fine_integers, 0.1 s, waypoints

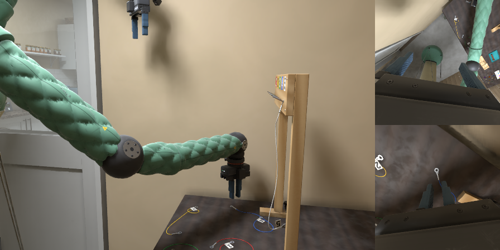R 947 -211 62, 0 -1 -100, 100 3 0, 20. L 642 12 686, 0 0 -100, 0 -100 0, 110. Camera 275 -1116 522, 45 88 -16, 89 -45 0
94708,-21067,6202,21762,22503,-70,2014,64240,1232,68556,-31401,-8,10,11000

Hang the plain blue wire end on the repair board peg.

94907,-20726,5861,22259,22126,-29,2014,64221,1261,68578,-31411,-11,-9,11000
